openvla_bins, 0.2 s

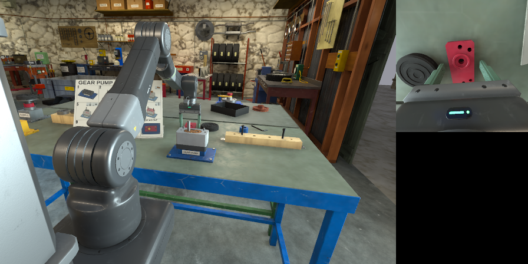R -44 -36 1078, -2 94 35, -99 -6 8, 85. Base. Camera 367, 2 -93 -36

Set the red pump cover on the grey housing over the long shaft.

128 129 128 128 128 128 106 128 128 128
